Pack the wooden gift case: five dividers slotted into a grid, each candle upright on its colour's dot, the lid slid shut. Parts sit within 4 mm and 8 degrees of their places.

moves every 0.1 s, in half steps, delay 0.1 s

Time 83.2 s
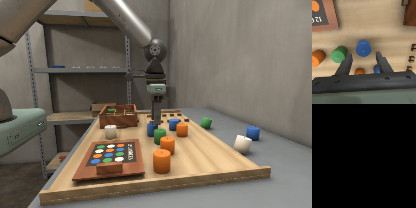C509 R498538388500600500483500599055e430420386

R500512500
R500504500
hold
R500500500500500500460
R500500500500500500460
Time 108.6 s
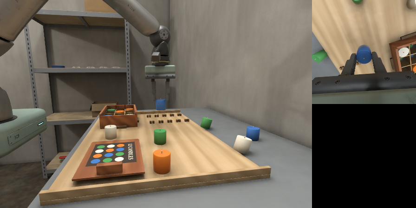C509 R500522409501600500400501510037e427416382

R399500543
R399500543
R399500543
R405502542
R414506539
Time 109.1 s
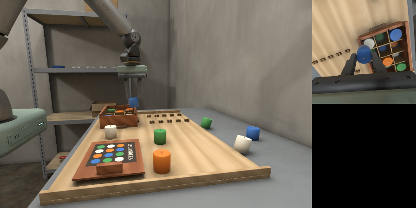C509 R472521421501600500400501510037e411407385

R439510526
R466512514
R485508506
hold
R500500500
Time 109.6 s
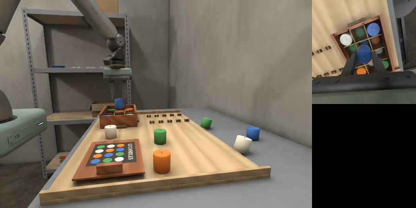C509 R458523427500600500400500510037e405404386

hold
hold
hold
R500508500
R500520500
R500534500
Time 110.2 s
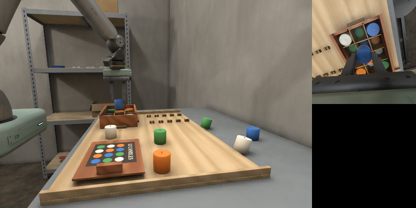C509 R458525427500600500400500510037e405404387

R500544500500498498500
R500550500
R502548500500500500500
R502538500
R500524500
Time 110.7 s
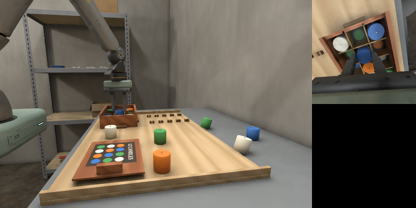C509 R458537427500600499400500509037e412408391

R498512500
hold
hold
R500500500500500500510
R500500500500500500507
hold
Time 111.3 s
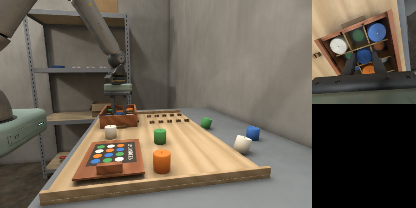C509 R458539428500600499400500509037e414410392

hold
R500498500
R500486500
R502472498
R505464493
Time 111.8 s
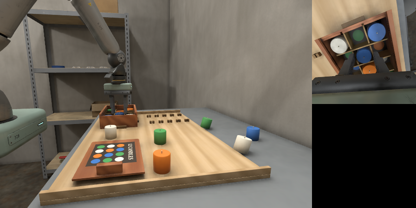C509 R458538428500600499400500509044e413409391

R512462484
R529470462500496500500
R549480439500494500512
R561492424500494500500
R564500417500492500500
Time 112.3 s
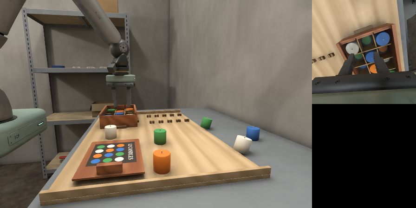C509 R464530419501600500400501507055e411406385

R566502415500492500500
R568502415500492500500
R568504415500492500500
R566504415500492500500
R564504415500492500500
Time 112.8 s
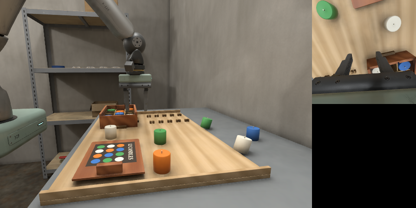C509 R483530396500600500400500499056e419410375

R566504417500492498500
R563512424500494498500
R554520433500494500500
R534524453
R517522478
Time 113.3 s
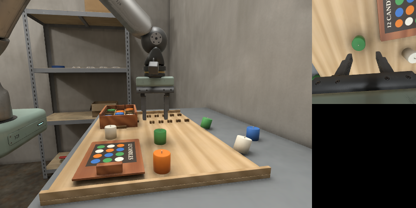C509 R499533374500600500400500492056e430417365

R505512493
R502506498
R500500500
hold
R500500502e499498510
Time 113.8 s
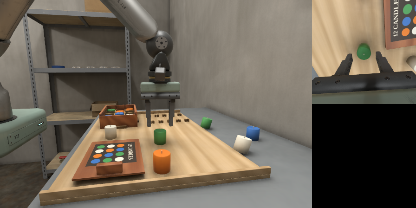C509 R501536371500600500400500492056e432419363

R500510500
R500518500
R500522498
R500522500
hold
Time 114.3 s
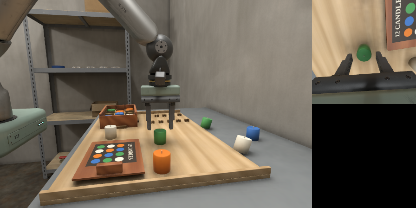C509 R502539371500600500400500492056e434420364

R500504500
hold
R500500500500500500460
R500500500500500500460
R500500500500500500462
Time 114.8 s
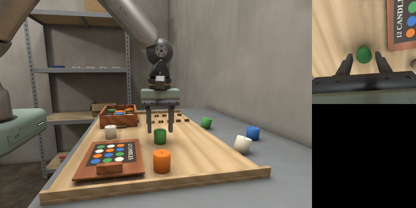C509 R502541371500600500400500492038e435421364

hold
R500492500
R500478500
R499456504
R491434509
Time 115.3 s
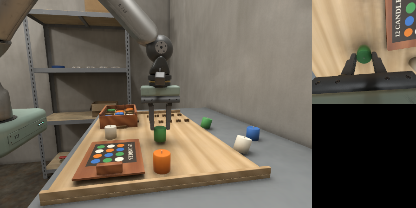C509 R501537371500600500400500492037e434420364

R475426525
R456436548
R440456566
R431476575
R427490578
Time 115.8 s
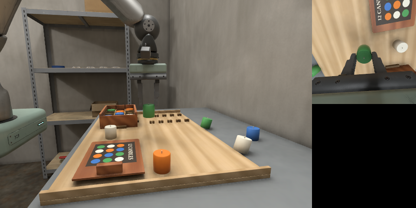C509 R491522383501600500400501492037e421410368

R425498580
R425500580
R425500580
R427500578
R433504573
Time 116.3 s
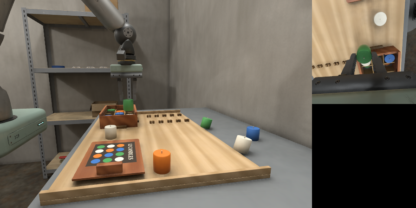C509 R470521405501600500400501492037e409404376

R447508557
R466512537
R482512518
hold
hold
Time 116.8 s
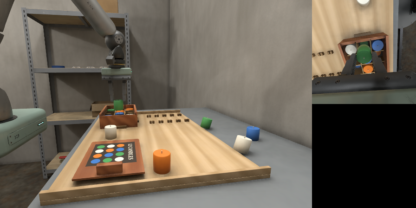C509 R460524417500600500400500492037e405403380

hold
hold
R500514500
R500530500
R500548500
R500558500
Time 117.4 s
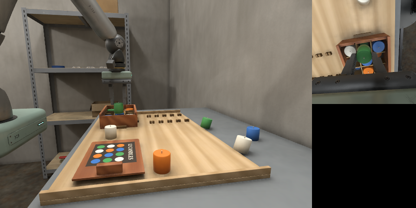C509 R460528416500600500400500492037e407404381

R500552500
R500536500
R500518498
hold
R500500500
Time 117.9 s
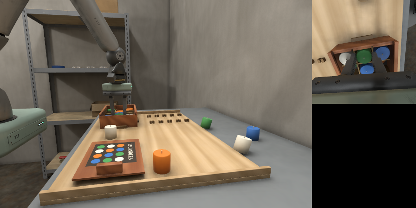C509 R460538416500600500400500492037e415408384

hold
R500500500500500500510
R500500500500500500507
hold
hold
R500498500
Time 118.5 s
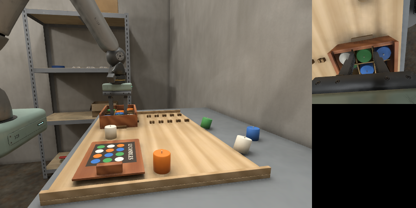C509 R460538416500600500400500492044e415408384

R500486500
R500474498
R501468490
R501466478
R500474450
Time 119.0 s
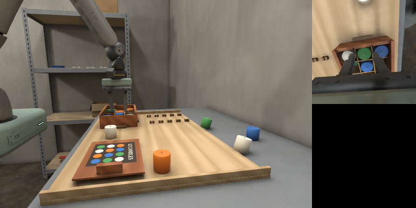C509 R460533415500600500400500492044e411406382

R500486423500500500512
R502498407
R502506403
R500514407
R500520419
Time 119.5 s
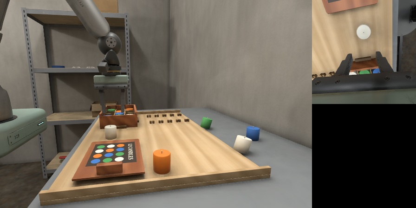C509 R460531392500600501400500492056e406403373

R501524447
R501522474
R501514492
hold
R500500500
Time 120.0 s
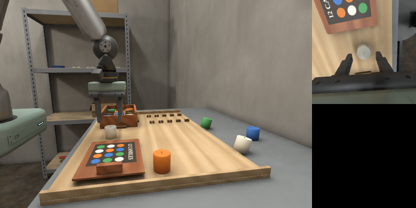C509 R460536382500600500400500492056e409404369

hold
R500502500
R500510500
R500518500
R500522500
R500520500
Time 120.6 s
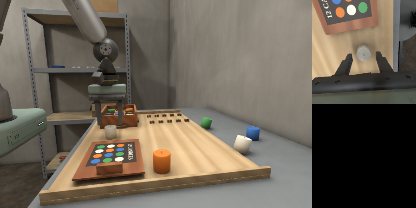C509 R460538382500600500400500492056e411404369

R500514500
hold
hold
R502498500500500500460
R502500500500500500460
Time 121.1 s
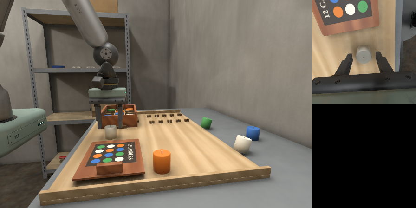C509 R460541382500600500400500492056e413406369

R500500500500500500460
R498500500500500500490
R500498500500500500490
R500488500500500500490
R500472502
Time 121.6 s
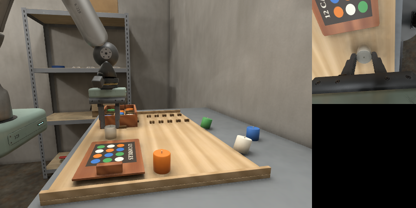C509 R460540382500600500400500492036e413406369

R499448506
R498432516
R495432541
R494442567
R493462588
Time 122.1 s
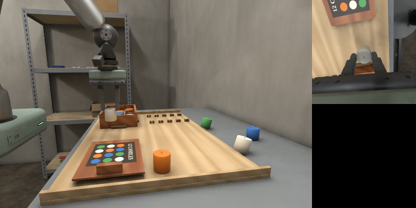C509 R460525389501600500400501492036e401401370

R490480596
R491492602
R489498604
R489502602
R491500602
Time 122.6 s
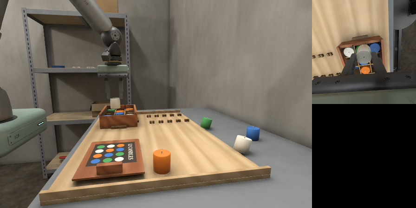C509 R457521416500600500400500492036e401401377

R491500602
R489502602
R490504596
R492506584
R495510559
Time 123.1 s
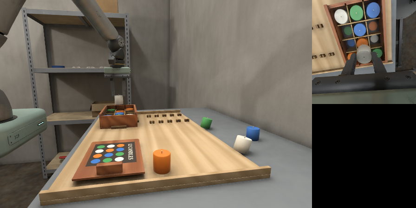C509 R455522443500600500400500492036e408406389

R496512535
R498508512
R500502502
hold
hold
R500514500
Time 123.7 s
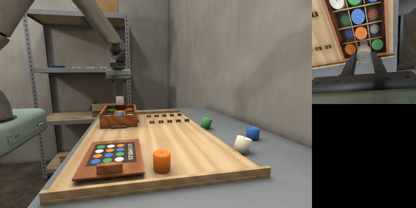C509 R454524450500600500400500492036e411409394

R500530500502500500500
R500548500
R502558500e521522526
R502552500
R500536498
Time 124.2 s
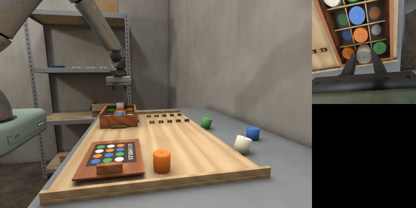C509 R454533450500600501400500492036e415412397

R500518498
hold
hold
hold
R500500500500500500510
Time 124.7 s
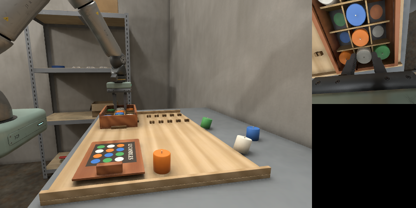C509 R454538450500600501400500492036e417414399

R500500500500500500507
hold
hold
R500492500
R500480500
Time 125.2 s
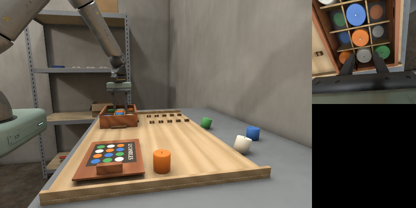C509 R454538450500600501400500492043e417414399

R503470496
R513464490
R531468476500506500500
R553478455502514500500
R569490441504522499512
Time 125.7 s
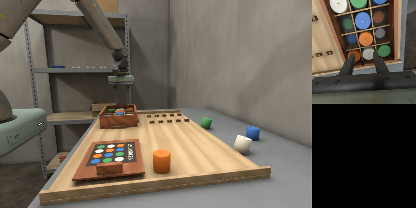C509 R459530446501600501400501495043e414411395

R579498436504530498500
R580500433504534498500
R580500433504536498500
R582500431503536496500
R580502433503534496500
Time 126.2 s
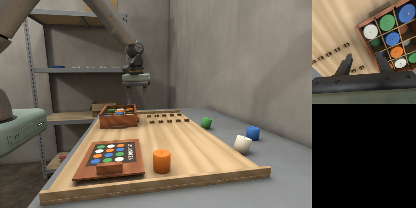C509 R481529427504600505403502525055e420412387

R580502433504534498500
R580500433504534498500
R580500433503534496500
R580500433503536496500
R580502433504536498500
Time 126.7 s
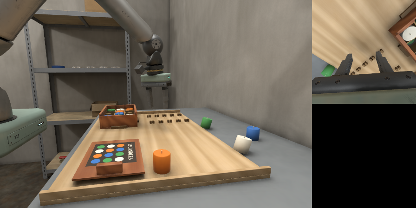C509 R503529409508599506417504556055e428417381

R582502431504534498500
R582500431503534496500
R580500433503534496500
R580500433504534498500
R582502431504534498500
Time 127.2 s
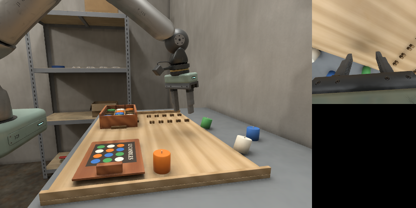C509 R525530390513599506440503580055e439425375

R580502433503534496500
R580500431503536496500
R580502433503536496500
R582504431503534496500
R577510436502528498500
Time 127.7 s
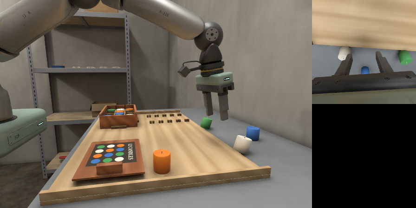C509 R547530371517598505470501595055e450440370

R569520441502520498500
R553528457502512498500
R529528474500506498500
R513518492
R506506499
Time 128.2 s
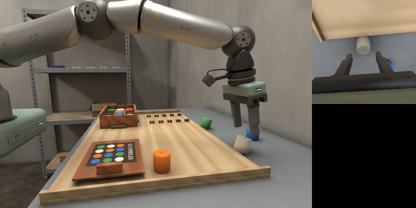C509 R561536359519598503483500599055e460463364

hold
R500500500
hold
R500504500
R500514500
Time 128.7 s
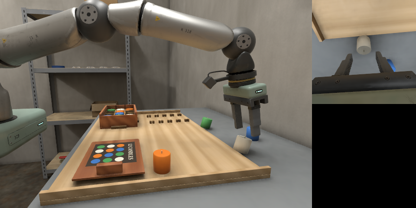C509 R561537359519598503483500599055e461464364

R498522500
R498524500
R500518502
hold
R500502500
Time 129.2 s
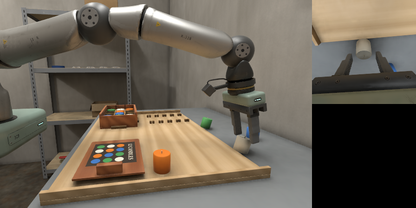C509 R561542359519598503483500599055e461465364

R500500498500500500460
R500500500500500500460
R500500500500500500460
R500500500498500500490
R500498500498500500490
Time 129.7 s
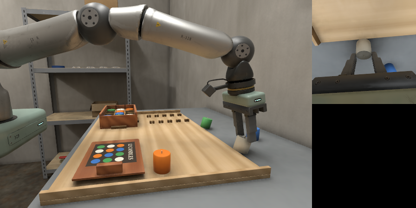C509 R561542359519598503483500599036e461465364

R500486500500500500490
R498470500
R494446503
R489426509
R469424522500500498500
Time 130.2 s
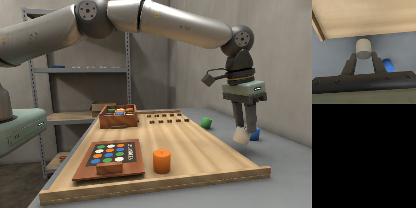C509 R560533359519598502483501599036e460462364

R444438537501500496500
R426458550501500496500
R416478555502500498500
R412492557502500498500
R411498558501500496500
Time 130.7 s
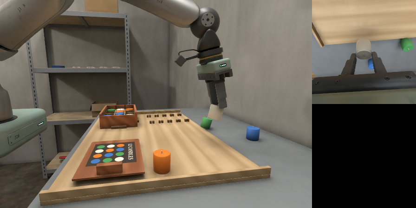C509 R543521371523597504483500599036e446434370

R411502558499500496500
R411500560499500496500
R413500559501500496500
R412500557501500496500
R412500557501500496500
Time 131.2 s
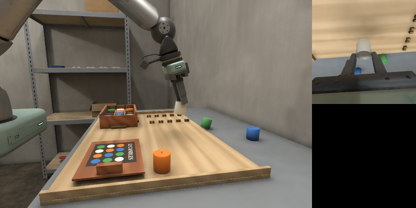C509 R519521388528596504484501599036e428416378

R413500559
R412500557502498498500
R412500557501500496500
R412500557501500494500
R413500559
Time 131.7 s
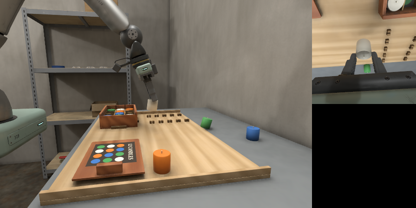C509 R494521404533594505483500599036e411406384

R413500559499500496500
R413500559501500496500
R413500559501500496500
R414498557501500496500
R413500559501500496500
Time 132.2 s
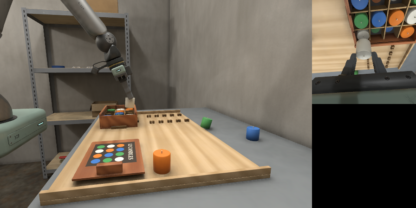C509 R471521421537593506483500599036e394401389

R412500557501500496500
R418504555499500496500
R426506550e456500522
R448510537
R470512520
